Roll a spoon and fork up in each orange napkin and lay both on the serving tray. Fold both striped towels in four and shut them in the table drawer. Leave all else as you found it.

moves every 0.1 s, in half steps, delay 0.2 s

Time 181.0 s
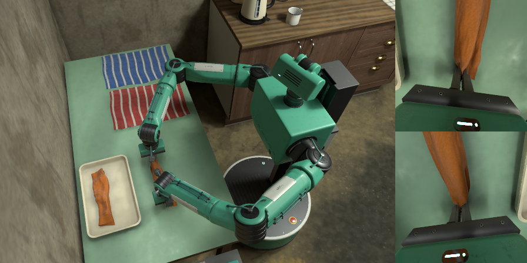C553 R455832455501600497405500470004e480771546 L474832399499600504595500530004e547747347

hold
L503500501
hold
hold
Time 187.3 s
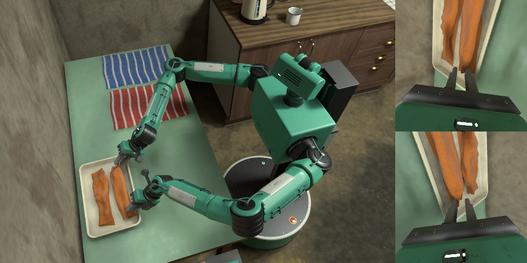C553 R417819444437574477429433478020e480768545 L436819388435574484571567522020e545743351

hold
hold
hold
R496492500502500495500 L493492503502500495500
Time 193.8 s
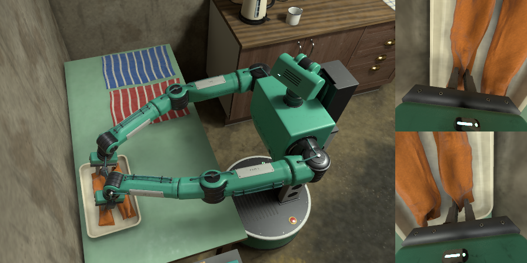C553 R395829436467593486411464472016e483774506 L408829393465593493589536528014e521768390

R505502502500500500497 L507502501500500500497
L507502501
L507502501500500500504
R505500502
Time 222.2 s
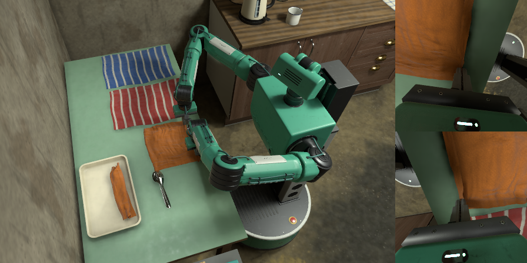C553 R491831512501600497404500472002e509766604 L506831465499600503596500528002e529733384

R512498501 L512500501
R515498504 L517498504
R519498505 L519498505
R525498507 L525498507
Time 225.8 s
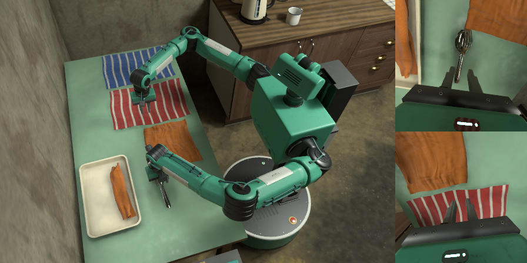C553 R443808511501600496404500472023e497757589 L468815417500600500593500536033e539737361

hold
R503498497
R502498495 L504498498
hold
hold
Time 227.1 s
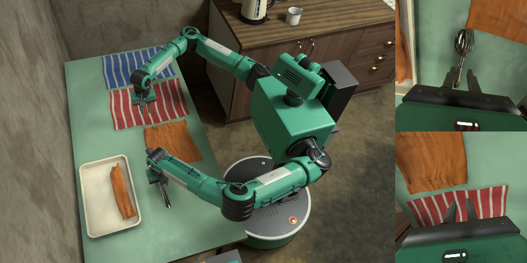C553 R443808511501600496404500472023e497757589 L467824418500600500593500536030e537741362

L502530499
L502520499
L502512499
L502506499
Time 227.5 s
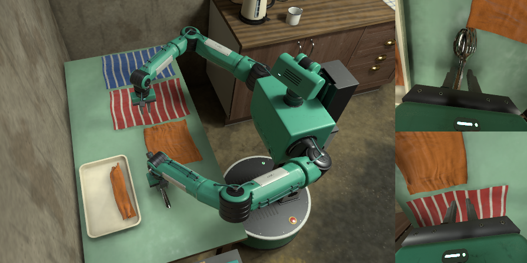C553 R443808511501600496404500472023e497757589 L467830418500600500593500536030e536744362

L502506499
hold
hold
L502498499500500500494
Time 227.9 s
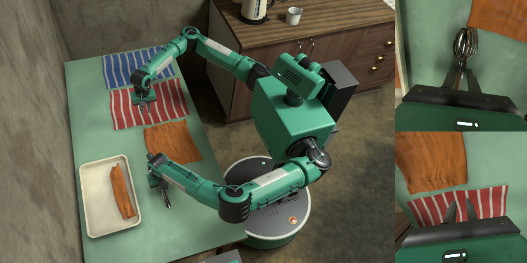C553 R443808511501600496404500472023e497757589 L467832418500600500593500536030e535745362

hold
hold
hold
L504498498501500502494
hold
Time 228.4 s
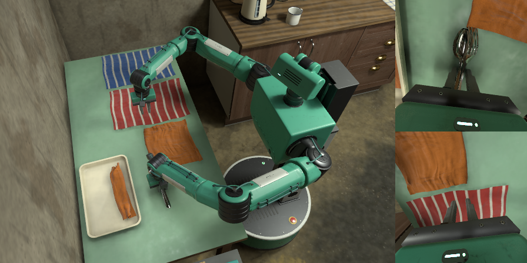C553 R443808511501600496404500472023e497757589 L467832418500600500593500536024e535745363

hold
hold
L502498499500500500493
hold
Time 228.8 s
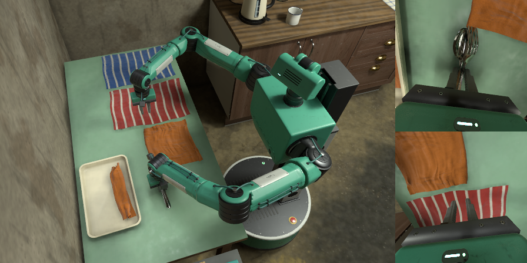C553 R443808511501600496404500472023e497757589 L467832418499600500593501535018e536745362

hold
hold
L502498499500500500496
hold
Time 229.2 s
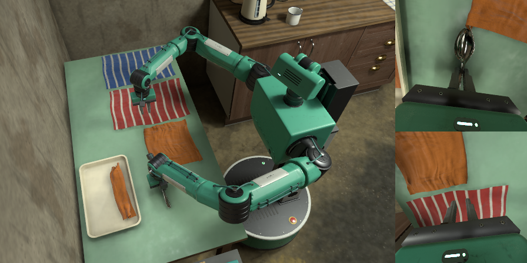C553 R443808511501600496404500472023e497757589 L467832418500600500593500535011e535745362

hold
hold
L502500499500500500495
hold
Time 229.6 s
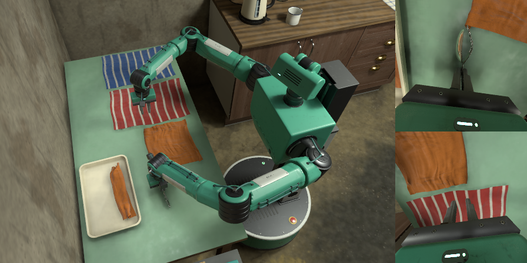C553 R443808511501600496404500472023e497757589 L467832418500600500593500536004e535745362

hold
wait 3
L503490501
L503480501
L502472504
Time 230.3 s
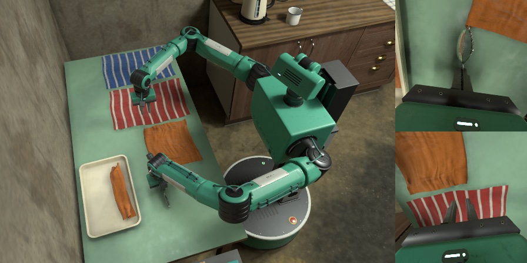C553 R443808511501600496404500472023e497757589 L467832418500600500593500536002e535745362

L502472504e501486506
L501474506e498486510
L501478513
L502482523498500505500
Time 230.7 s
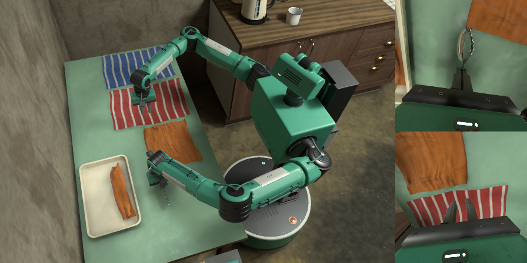C553 R443808511501600496404500472023e497757589 L467827419500600500593500536002e536742363

L499486533497500512500
L499488546495502518500
L499492557493502518500e486480539
L498492564494502520500e482478549
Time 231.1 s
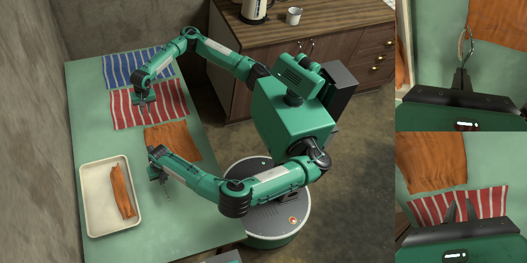C553 R443808511501600496404500472023e497757589 L467824424494600498593506535002e535739367

L496490565493502523500e484476553
L496490565493502523500e484478553
R504496498 L496490561494502520500e485482555
L498494555495502518500
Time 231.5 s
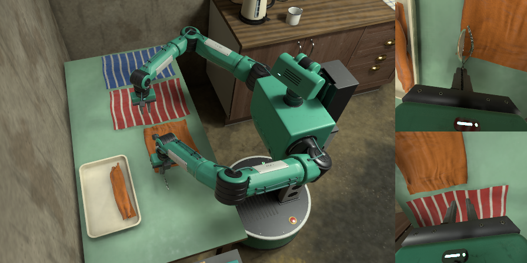C553 R443808511501600496404500472023e497757589 L465822438479598492592522533002e532733377

L499496548496500515500
L499496546496500515500
L500500544495502518500
L499504546494502520500
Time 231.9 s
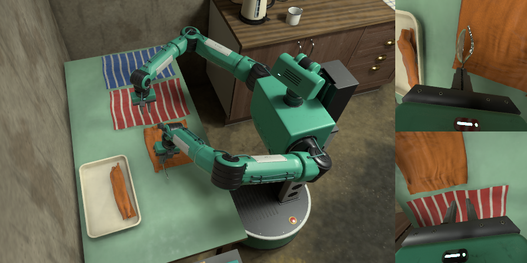C553 R443808511501600496404500472023e497757589 L464821449467594489588534531002e529730387

L497504552493502525500e489490568
L496504556492502527500
L497506558491502528500
L498506555490502526500e485518566
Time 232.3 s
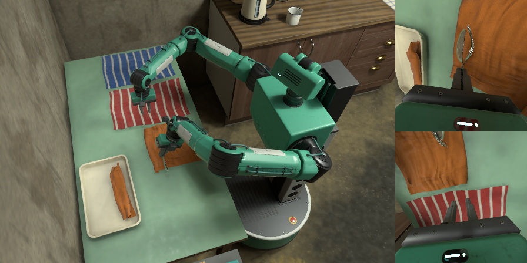C553 R443808511501600496404500472023e497757589 L463822460453587485582550528002e528727400

L497504552492502526500e481534552
L497504543493500523500e480544535
L498506536495500519500e482546523
L502508523e485542511
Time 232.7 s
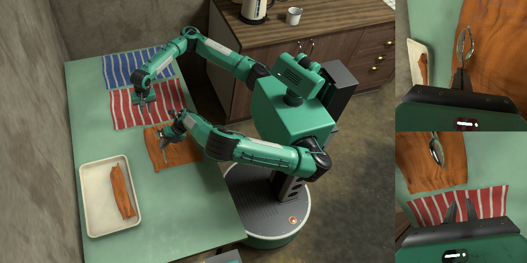C553 R443808511501600496404500472023e497757588 L462824471439577480573564524002e525730410

L503508512e487536501
L502510505e489534496
L503512501498500501500e490534493
L504514498e490534493
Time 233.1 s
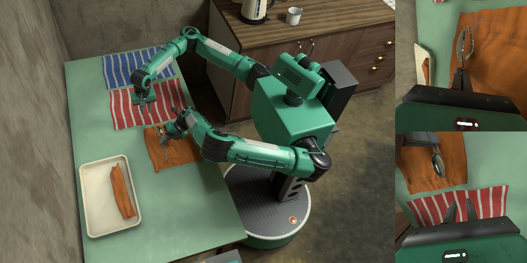C553 R443808511501600496404500472023e497757588 L461826477433571479567571522002e522739412

L504512498e492530491
hold
hold
L502498499
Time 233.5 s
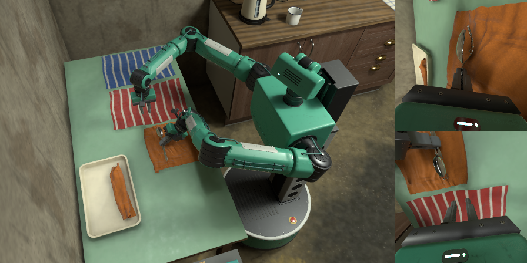C553 R443808511501600496404500472023e497756588 L462829477433571478567571522002e520745411

hold
hold
L503498497
L505498496
L506500493
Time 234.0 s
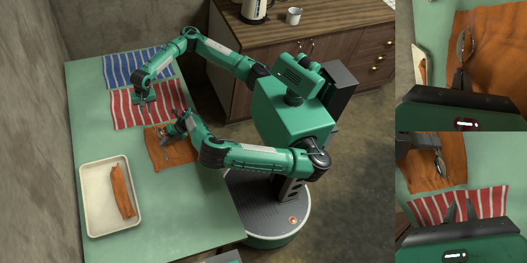C553 R443808511501600496404500472023e497757588 L462829477433571478567571521002e520745411

L507500495500500500510
L503498497500500500505
L501498497
L499498498
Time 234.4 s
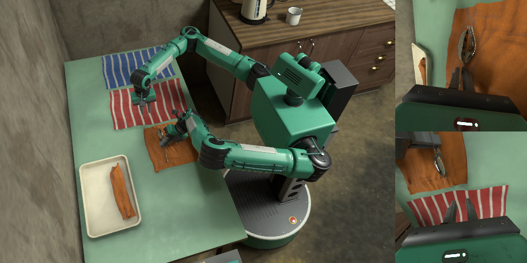C553 R443808511501600496404500472023e497756588 L462829476432570478567571522011e521744410

L498494496500500500510
L499494498
L501496497
L504492500
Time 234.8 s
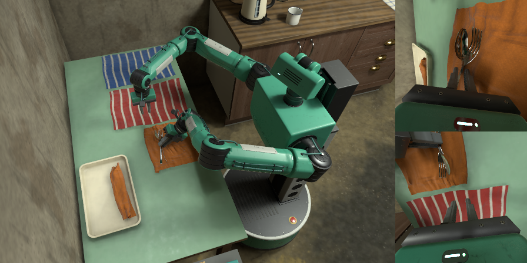C553 R443808511501600496404500472023e497757588 L461829475433571478567571521015e521744410

L509488500
L514486502
L514484502
L515484504
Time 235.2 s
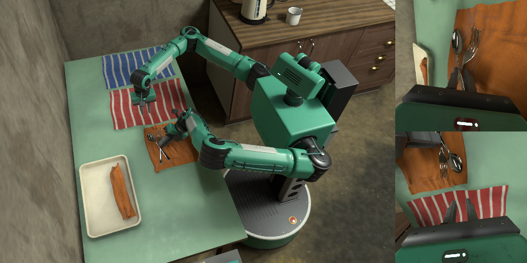C553 R443808511501600496404500472023e497757588 L463827476433571478567571521015e521743409

L517484504
L516484502
L512484501502500499500
L510482498503502492500
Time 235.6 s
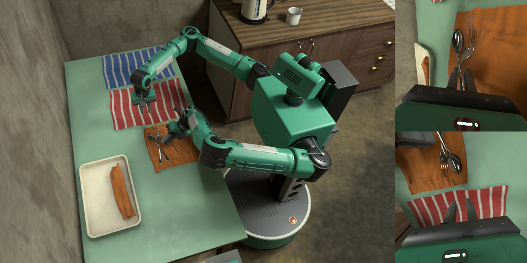C553 R443808511501600496404500472023e497757588 L465825477433571478567571521015e521742409

L508476494506504484503
L507472490510504478500
L507472490511504475500e507494457
L506474489512506477500e507496462
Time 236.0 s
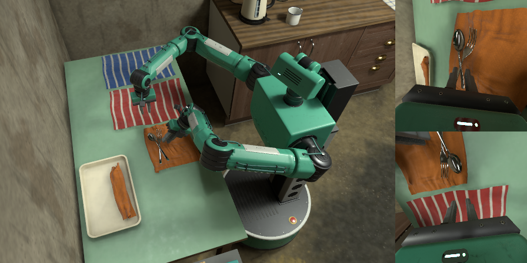C553 R443808511501600496404500472023e497757588 L467820476440578482574563523018e522739404

L503476488510504478500
L497484479508502479500
R502500495 L491490474506502480504
R506508478 L485494467507500477500
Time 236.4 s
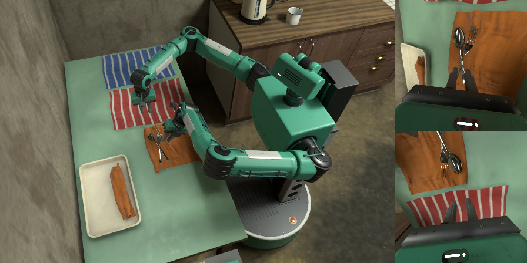C553 R443808511501600496404500472023e497757588 L467816473453588490584548525018e524739396

R508518459 L483496462508500473500
R510522448 L481498458509500470500
R511524445e476502460 L480498461509500472500
R511522449 L483498466508500474500
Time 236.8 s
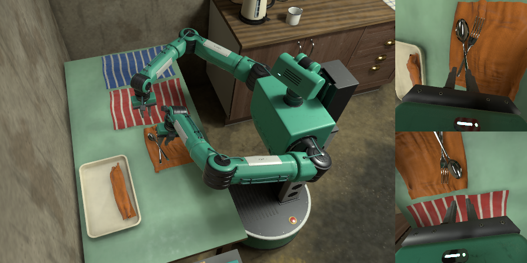C553 R444812504501600496404500471023e494758584 L463815466471595495592530527022e524744389

R509520457 L487500471506500480500
R508520468 L490504478504500485500
R506518478 L492508486502500490500
R504516483 L493514490503500492500
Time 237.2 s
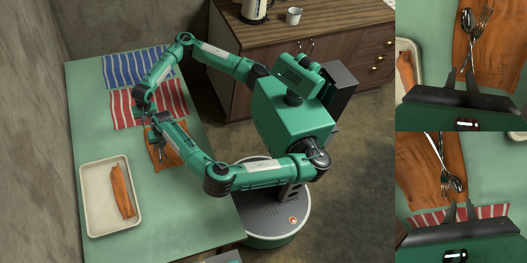C553 R446817495501600496404500472023e491759578 L460816459486599500595513528022e524749386

R502516486 L494520492502500490500
R503516488 L494520492504500489500e492522512
R503518488 L495520493504500489500e494520511
R502516490 L497518493503500492500
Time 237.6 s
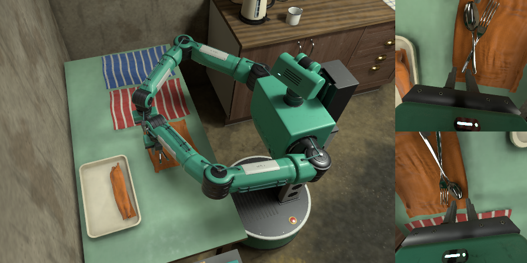C553 R446821492501600496404500472023e489760576 L458820458494600502596506528022e523753387

R502512490 L498516495501500493500
R503506492 L498508496
hold
hold
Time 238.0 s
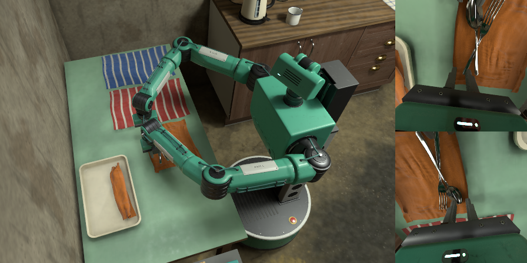C553 R446824490501600496404500472023e489762574 L457824457499600503596500528022e522756388

hold
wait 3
R503496501
hold
hold
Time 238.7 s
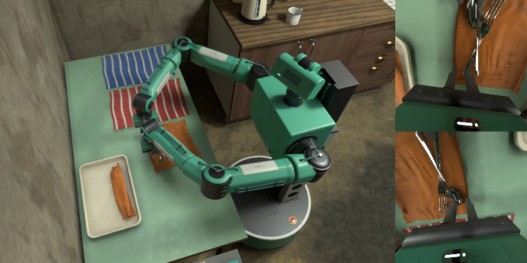C553 R446824490501600496404500472023e489762575 L457824457499600503596500528022e522756388

hold
L502504495500498500495
L504512489500498500486
L504518485
L504518485500498500493
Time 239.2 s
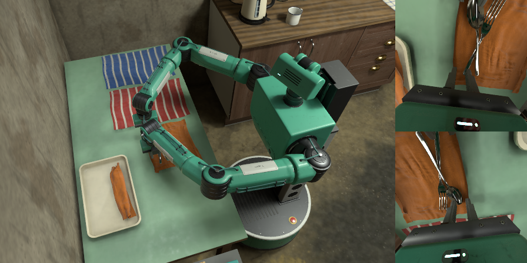C553 R446823490501600496404500472023e489762575 L457825456499600503596500529007e522757388

L504518485
R502498499 L506516489500498500500
L506512493
L504510498
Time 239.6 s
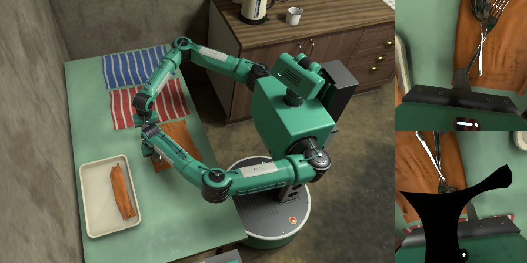C553 R446823490501600496404500472023e489762575 L458829453499600503595500530000e522759385

L502510499
L504510500
L509506500
L512500501
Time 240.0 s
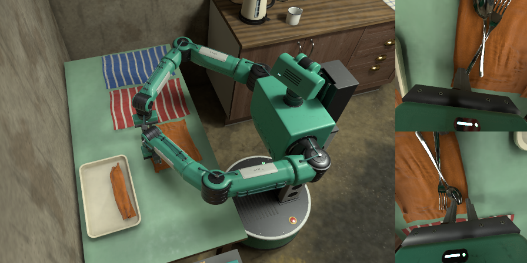C553 R446824490501600496404500472023e489762575 L458831453499600503595500530000e522760385

L514498502
L517498504e503492497
L521498504e501494497
L521498504
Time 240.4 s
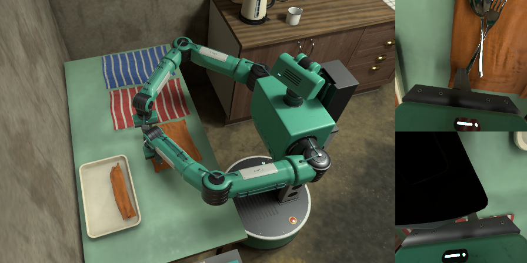C553 R446824490501600496404500472023e489762575 L460832454499600503595500530000e523760384

L522498506
L519498505
L517498504
L513494501500498500510
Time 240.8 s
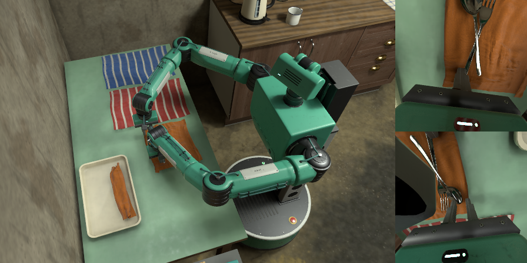C553 R446824490501600496404500472023e489762575 L464832455499600503595500530000e523759383

L507478497500500500508
R504498498 L502460490
R509496492503496501500 L500450485501500502506
R516494486503490501500 L500452480501500502510e508476488
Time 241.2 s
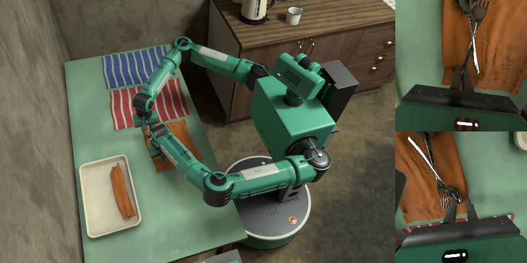C553 R446824490501600496404500472023e489762575 L465828455499600503595500530006e524757382

R522492481503486501500 L498466470e507482486
R526490480501484502497 L496478462500502500504e510492478
R529490476501484502500 L496486451e510498474
R530492474503482501500 L495486443500502500504
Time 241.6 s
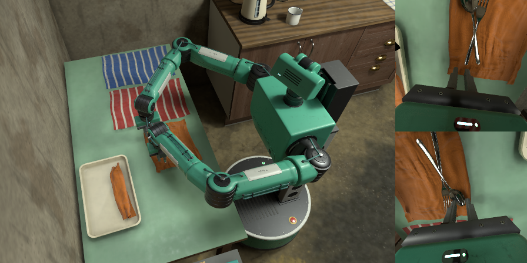C553 R450822487500600498407499463020e488761573 L465821449498600503595501530020e526752377

R530490474503482501500 L494486448500502500500
R529490476502484499500 L496488456500502500500
R524492481502486499500e494490481 L499492474500502500500
R520494485502488499497
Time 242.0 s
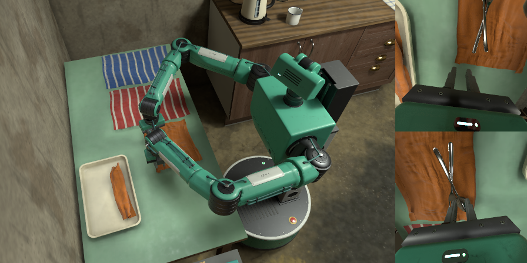C553 R456821482500600499412500452020e487760570 L463818439499600503596500529024e529752371

R513496490
R505498496500498500500 L502498499
R502498499
hold
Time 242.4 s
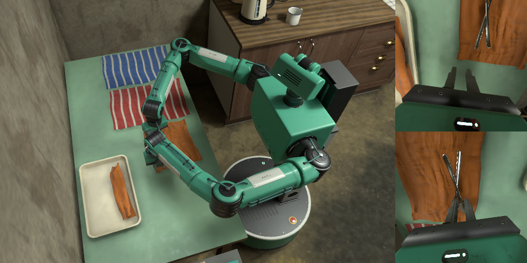C553 R458821480500600500415500447017e486759568 L463818438499600503596500528024e529752370

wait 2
R493496510500504500503 L506500508500496500500
R486494522498510501500 L509502520500490500500
R477492532498514501500 L513506529499486498500
R474492535498516501500 L515508533497486499497
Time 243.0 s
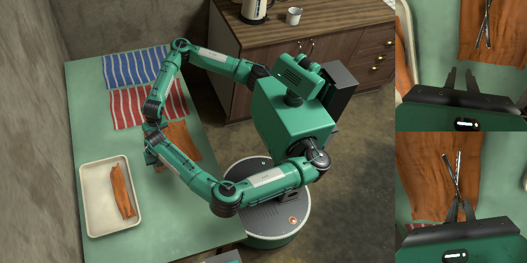C553 R457820481500600500414500449020e487759570 L464818439499600503595500530024e529752371

R471492539497518499500 L515508535497484499500e491496524
R470492542497518499503 L516508537500482500500e488496527
R470490542499516498500 L518508540500480500500
R473490538500516500500 L519510542499480498500
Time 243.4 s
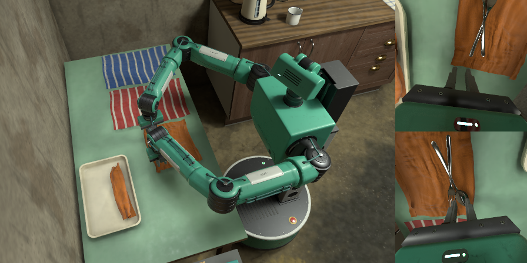C553 R451819489500600498409500460023e489759576 L466820446499600502591500541021e527751376

R477492532498514501500 L518510540497480499500
R481494526498512501500 L517510538497480499497
R489496514 L517508538500482500500
L515508535500484500500
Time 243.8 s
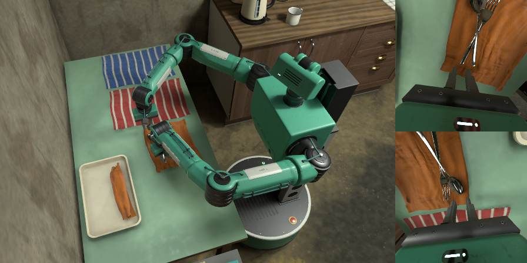C553 R445818497501600497405500470023e491760579 L469823454499600501584500554019e525751382

L515506528499486498500
L512504521499490498500
L507502512500494500500
L504500505
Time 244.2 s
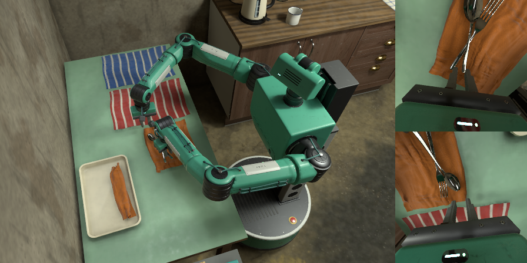C553 R443818498501600496404500471023e491760579 L472825461500600500578500563018e523752386

hold
hold
L504508498
L505518496
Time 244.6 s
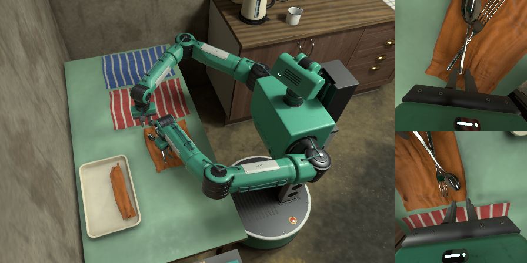C553 R443818498501600497404500471023e491760579 L472825463500600500577500564018e523752387

L507526495e498510501
L507524495
L505516498
L504508498
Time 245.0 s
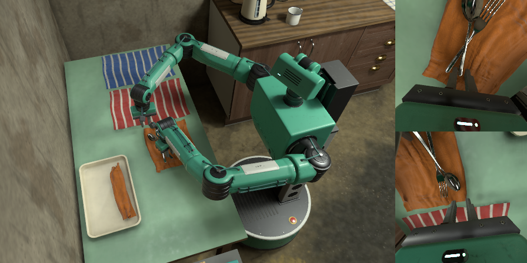C553 R443818498501600497404500471023e491760579 L473830462500600500577500564018e523754386

L502506499
L502506499
hold
hold
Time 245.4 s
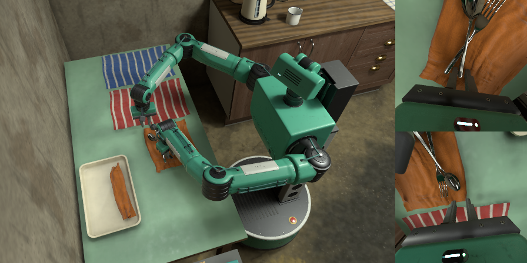C553 R443818498501600497404500471023e491760579 L473832462500600500577500564018e523755386

L503496497500500500496
hold
L502498499
hold
